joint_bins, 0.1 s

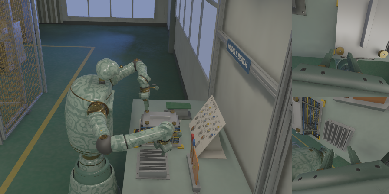R joints 109 81 -86 93 -98 117 -52, 440 -414 241, -3 49 -87, 48 -76 -44, 44. L joints 118 43 -93 131 -114 103 46, 393 135 216, 12 -4 -99, -18 -98 2, 44. Torso joints 256. Base. Camera 288 -1688 1155, 5 90 -43, 100 -4 2

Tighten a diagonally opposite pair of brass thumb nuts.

132 113 124 129 120 137 107 102 131 124 127 125 130 132 163 103 126 128 128 128
